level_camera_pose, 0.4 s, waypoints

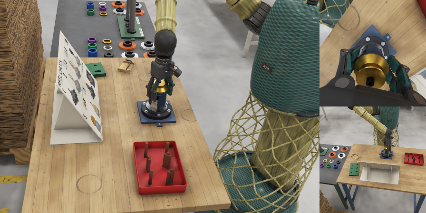R 76 796 1197, 0 100 0, -77 0 -63, 72. Camera 906, 6 58 81, 100 -10 0
R519699549500600500423500437072

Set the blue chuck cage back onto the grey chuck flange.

R520698550500600500423500437063
